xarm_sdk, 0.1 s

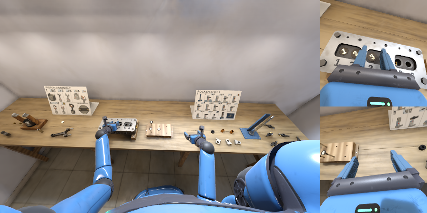R 461 -308 168, 76 -4 -65, -5 -100 0, 94. L 671 297 129, 81 -10 -58, -13 -99 -1, 40. Base. Camera 108 -11 906, 66 -10 -74, -15 -99 0
right.set_servo_cartesian([460.7, -307.7, 167.8, -180.0, -49.4, -2.9])
right.set_gripper_position(850)
left.set_servo_cartesian([671.5, 297.1, 129.0, -178.8, -54.3, -8.4])
left.set_gripper_position(359)
base.move(0.0, 0.0, 0.0)

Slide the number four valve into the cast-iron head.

right.set_servo_cartesian([460.6, -307.8, 167.8, -180.0, -49.4, -2.9])
left.set_servo_cartesian([670.5, 296.3, 135.6, -178.7, -54.3, -8.4])
left.set_gripper_position(404)
base.move(-0.1, -0.1, 0.0)
